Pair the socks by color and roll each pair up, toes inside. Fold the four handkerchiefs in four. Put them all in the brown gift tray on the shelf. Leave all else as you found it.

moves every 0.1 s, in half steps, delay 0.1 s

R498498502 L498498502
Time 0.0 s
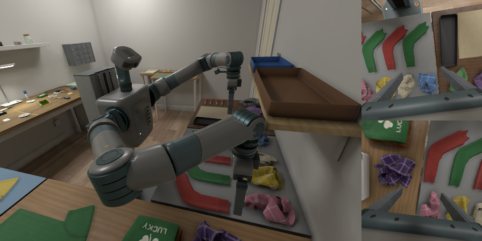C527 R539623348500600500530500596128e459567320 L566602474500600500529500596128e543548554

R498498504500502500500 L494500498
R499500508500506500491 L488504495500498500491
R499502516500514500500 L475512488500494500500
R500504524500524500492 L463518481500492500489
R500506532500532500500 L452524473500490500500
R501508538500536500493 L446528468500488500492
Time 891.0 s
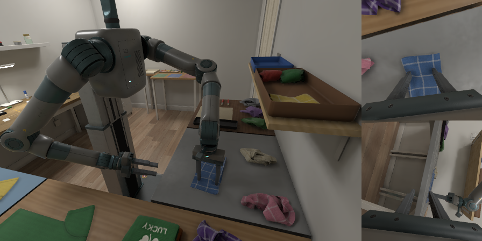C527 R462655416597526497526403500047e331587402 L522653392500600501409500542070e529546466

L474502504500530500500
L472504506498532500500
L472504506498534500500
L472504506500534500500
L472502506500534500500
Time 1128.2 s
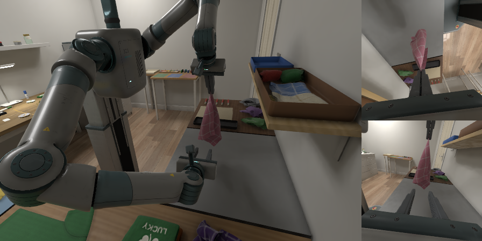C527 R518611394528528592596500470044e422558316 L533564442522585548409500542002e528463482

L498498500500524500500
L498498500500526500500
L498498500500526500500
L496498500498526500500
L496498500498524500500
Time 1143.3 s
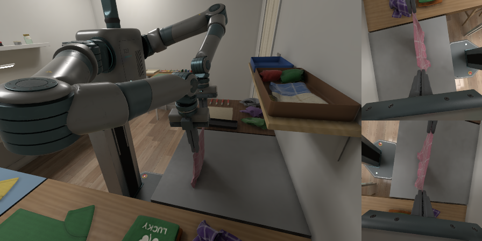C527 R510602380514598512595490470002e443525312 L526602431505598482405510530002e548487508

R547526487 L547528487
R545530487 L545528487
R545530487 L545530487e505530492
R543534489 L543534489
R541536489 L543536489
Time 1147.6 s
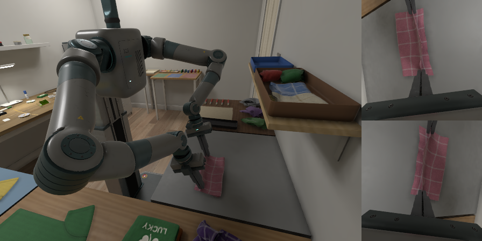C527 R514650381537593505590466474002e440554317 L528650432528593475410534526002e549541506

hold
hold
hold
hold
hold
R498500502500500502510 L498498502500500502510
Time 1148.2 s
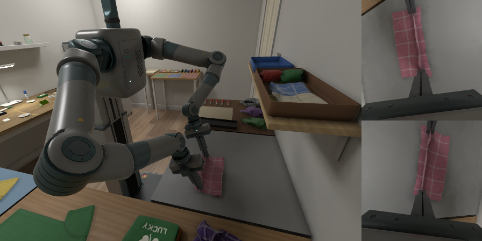C527 R513651381537593505590466474002e440554317 L527651432528593475410534526002e549542506

R494500502500500506513 L494498502502500506513
R492500505503500510500 L492498505503500510500
R488496507503500514511 L486496507505500514511
R484496507505500516500 L484496507505500516500
R482496507505500516508 L484496507505500518508
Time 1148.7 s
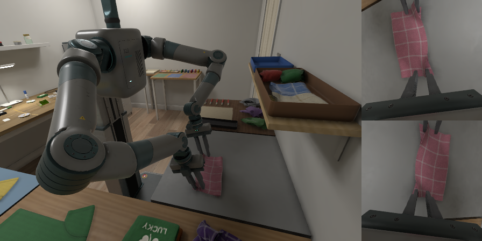C527 R511651382531595507592472473026e441553317 L526651433522595477408528527026e550540507

R482496505505500516500 L484494505503500516500
R482496507503500514500e518486501 L482494505503500514500e502484498
R480496507 L478496508e502488496
R479494510500500504500 L476496508e499494492
R478488508 L479490510e500498498
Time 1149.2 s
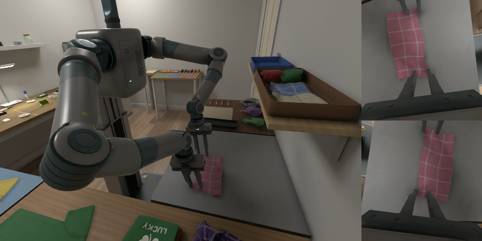C527 R507651383521597510594482473034e443550317 L522651434512597480405517527034e550537507

R482478507 L482478507
R490462505 L490462505
R498450502500500500497 L498452502500500502497
R510450497504500502500 L508452493498502504500
R521458490508500503496 L517460485497502508500
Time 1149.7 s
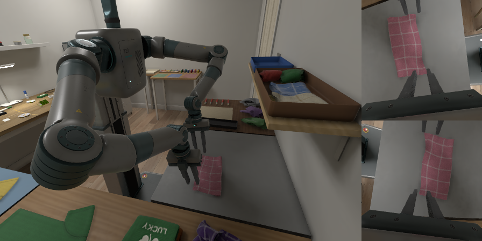C527 R505644384521597510594482473031e442548316 L520644434512597480405517527031e551533507

R535474481512500505500 L528472474493502513496
R546484477514500505496 L535482463491500515492e505478512
R552492472517500507500 L541488459489500517500e505478512
R554492472519500507495 L543488457489502517495
R554492472519500507500 L543490459489502519500
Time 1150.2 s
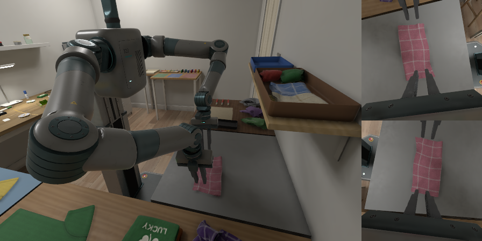C527 R514640379517597520595489471018e442543315 L527639427502597475404509527018e552527510

R552492474518500505500 L541488459489502517500
R543492479514500503500e523494506 L534490466489500515500
R531494484510500501500 L524492476491500511500
R518494493 L511496487
hold
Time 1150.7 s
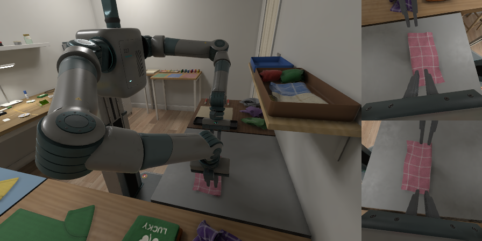C527 R525639373514594531595496470018e446541315 L535637419490594468404499528018e553527512

R500496502500500500500 L498498502
R498498502
hold
R498500502500500500497 L500498502500500500497
R500500502 L500500496
R502502502 L499502486498500500497
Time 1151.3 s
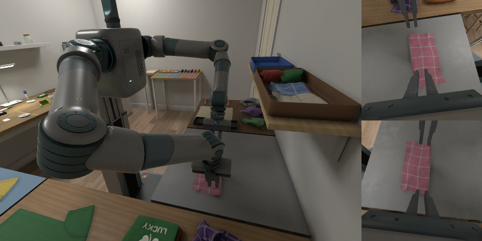C527 R525639373513594532595496470015e447541316 L535637419490594467404499528015e553527511

R504504504502500500500 L496506474
R506508504502500500497 L497508464496500500500
R508510503502500502500 L497510458
R508512503502500502500 L499510456496498500497e489520461
R508512503504500500500 L497512454496498502500e487522461
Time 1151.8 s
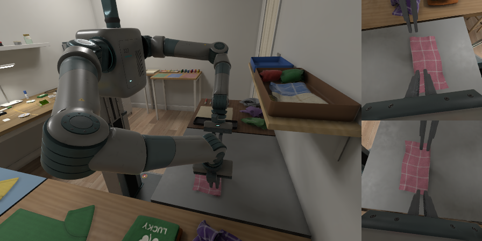C527 R526640373513594533596497470012e448543317 L535639412489593466404499528011e551531505

R506512504504500500497 L497510454
R506510504 L497510454496500500500
R508510505502500500500 L497510456496500500500
R510512503502500500500 L497512456
R508512503504500500500 L499510454496498500497
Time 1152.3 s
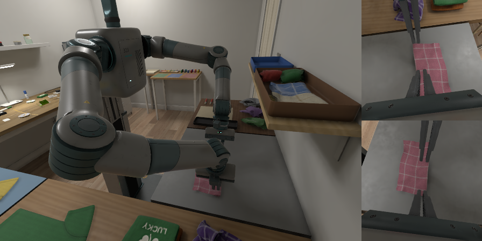C527 R528644374513593535596498471008e450545318 L535642401488592464404499528011e548536498

R508512503 L499510454494498500500
R506510504502500502503 L497510454
R508510505502500502503 L497510456496500500500
R508512503502500500490 L497512458496500500495
R506518504502500500500 L499518464
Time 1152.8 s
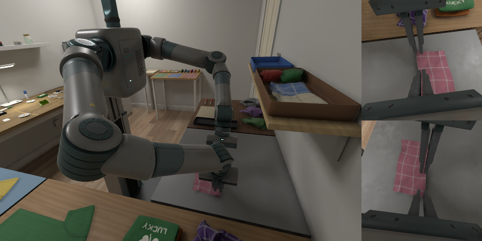C527 R530646374512592537596500470011e452547319 L535645392488591461404499527005e545540492

R504522502502500500500 L498520472496498500500
R502522504 L499522486
R500520502 L500518494
hold
R500504502 L498504502500500500500
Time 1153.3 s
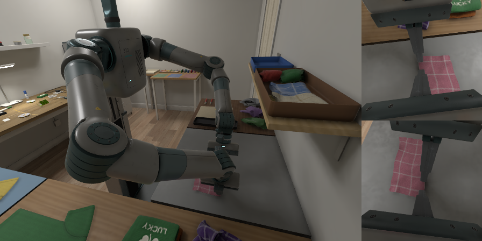C527 R531652374512591539596500471000e453550321 L535650386488591460404499526000e541546487

hold
hold
R498498502
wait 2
R498500504
R498504504
R498506506
R498508506
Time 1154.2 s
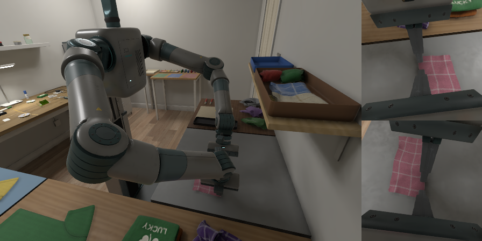C527 R532652374512591539596500471000e453550321 L535650386488591460404499526000e541547487

hold
R498506504
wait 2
L500502504
L501504508
L503508518
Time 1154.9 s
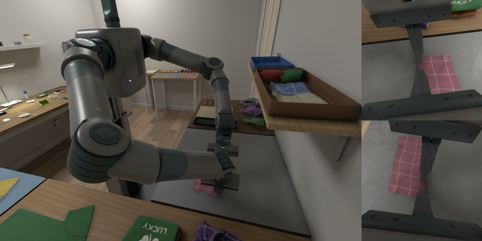C527 R532652375512591539596500471000e453550321 L535651386488591460404499526000e541547487

L506506528
L509504539
L511500547
L512500553
L512498555e519490543
